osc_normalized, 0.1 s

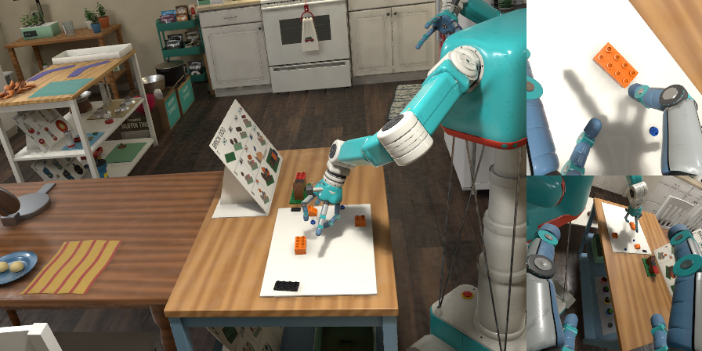R 326 -53 418, -31 82 -48, 94 20 -27, 126, tips 0 -73 123, 72 0 123, 0 72 123, -72 0 123. L 203 615 85, 21 40 -89, 59 67 44, 43, tips 0 28 123, 96 0 108, 0 -29 124, -96 0 108. Base. Camera -861 1404 912, 77 -46 -45, -57 -81 -14

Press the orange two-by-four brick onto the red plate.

[0.000, 0.000, 0.000, 0.000, 0.000, 0.000, -1.00, 0.000, 0.000, 0.000, 0.000, 0.000, 0.000, 0.000, 0.000, 0.000, 0.000, 0.000, 0.000, 0.000, 0.000, 0.000, 0.000, 0.000, 0.000, 0.31, 0.000, 0.000, 0.000, 0.000, 0.000, 0.000, 0.000, 0.000, 0.000, 0.000, 0.000, 0.000, 0.000, 0.000, 0.000]
